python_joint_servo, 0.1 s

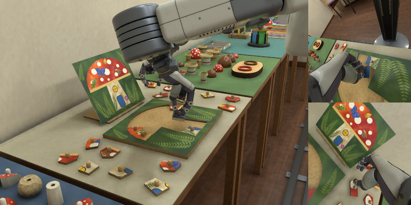R joints 53 42 -71 87 42 -50 37, 626 -198 73, 0 -1 -100, 97 26 0, 34, tips 15 22 125, 24 71 126, 6 71 126, -10 41 66, -21 40 59. L joints 72 25 -100 93 99 -62 -71, 423 21 72, 11 12 -99, 67 73 16, 4, tips 15 -37 124, 24 -58 125, 6 -54 126, -10 -41 61, -21 -40 55. Torso joints 778. Base. Camera 82 882 483, 41 -83 -38, -90 -44 -2
right.servo_j([0.926, 0.734, -1.244, 1.523, 0.732, -0.878, 0.643])
right.gripper.move(0.034)
right.move_thumb(0.015, 0.022, 0.125)
right.move_index(0.024, 0.071, 0.126)
right.move_middle(0.006, 0.071, 0.126)
right.move_ring(-0.010, 0.041, 0.066)
right.move_little(-0.021, 0.040, 0.059)
left.servo_j([1.254, 0.432, -1.743, 1.618, 1.736, -1.083, -1.238])
left.gripper.move(0.004)
left.move_thumb(0.015, -0.037, 0.124)
left.move_index(0.024, -0.058, 0.125)
left.move_middle(0.006, -0.054, 0.126)
left.move_ring(-0.010, -0.041, 0.061)
left.move_little(-0.021, -0.040, 0.055)
torso.move(0.778)
base.move(0.000, 0.000, 0.000)

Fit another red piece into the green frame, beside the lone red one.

right.servo_j([1.011, 0.637, -1.243, 1.210, 0.939, -0.782, 0.368])
right.move_ring(-0.010, 0.041, 0.065)
right.move_little(-0.021, 0.039, 0.059)
left.servo_j([1.255, 0.288, -1.776, 1.593, 1.754, -1.199, -1.357])
left.gripper.move(0.000)
left.move_thumb(0.015, -0.041, 0.123)
left.move_index(0.023, -0.056, 0.124)
left.move_middle(0.006, -0.052, 0.125)
left.move_ring(-0.010, -0.041, 0.062)
base.move(0.000, 0.000, 0.001)
